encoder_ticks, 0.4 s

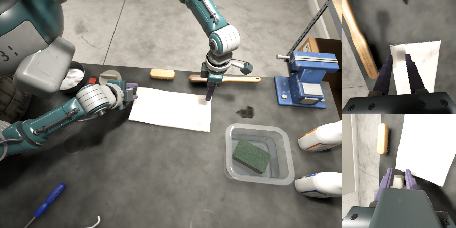R joints 50 -6 -82 82 74 -63 36, 175 196 854, -32 55 -77, 56 -54 -62, 28. L joints 60 68 -73 80 81 -77 -126, 340 393 847, 1 0 -100, 68 -74 0, 28. Torso joints 558. Camera 539 72 1411, -35 27 -90, 63 78 -1
2619,1979,1110,2979,2893,1332,2453,28,2729,2817,1220,2955,2967,1171,615,28,558

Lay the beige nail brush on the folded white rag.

2621,1984,1113,2984,2896,1328,2453,68,2728,2822,1220,2965,2968,1170,620,60,558
